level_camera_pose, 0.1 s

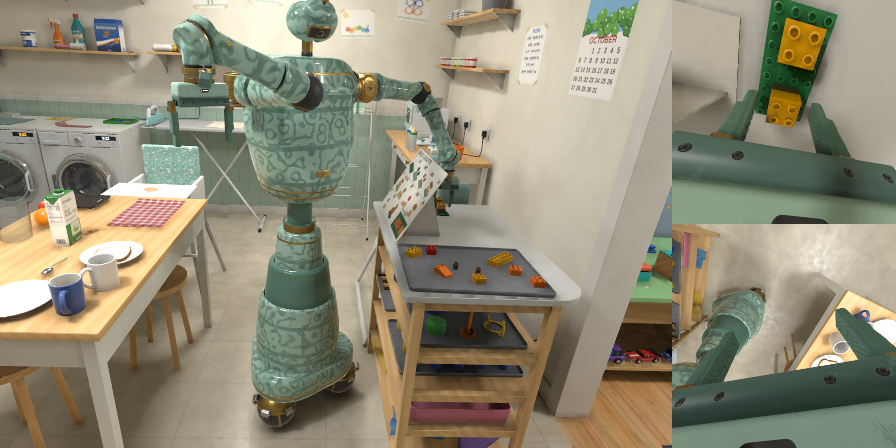R -291 187 948, 0 100 0, -79 0 -61, 110. L 480 567 1694, 0 100 2, 100 0 2, 58. Base. Camera 610, 2 37 93, 100 -5 0
R427547487500600500421500439110 L620642673500600502600500502058 B500500500

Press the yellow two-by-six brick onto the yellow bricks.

L620640673500600502600500502058
